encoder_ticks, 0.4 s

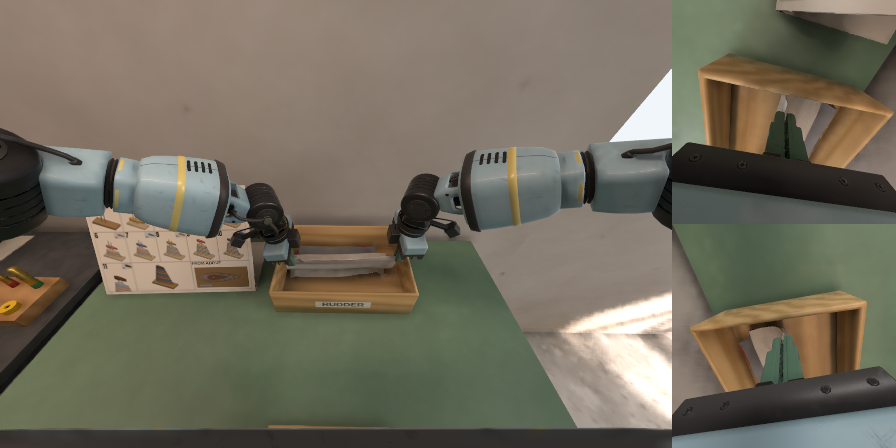R joints 126 28 -127 95 97 -58 151, 531 -166 125, 12 0 -99, -99 -3 -12, 2. L joints 124 24 -127 94 -81 50 -25, 530 120 108, 13 -11 -98, 99 2 13, 2. Torso joints 463. Base. Head 0 43. Camera 160 0 586, 73 0 -68, 0 -100 0
3482,2363,608,3132,3155,1393,3767,2,3458,2322,607,3118,1122,2618,1767,2,463,0,0,2048,2047,2538

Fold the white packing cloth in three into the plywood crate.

3437,2404,639,3216,3031,1388,3867,3,3420,2352,623,3200,978,2615,1886,5,464,0,0,2048,2047,2536
